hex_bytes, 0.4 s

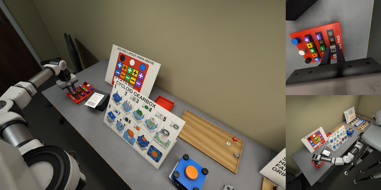R -474 665 625, 1 100 0, -63 0 -78, 17. Base. Camera 727, 2 74 67, 100 -2 0

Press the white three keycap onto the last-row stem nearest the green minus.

8037FD83980080081DEA4800800800
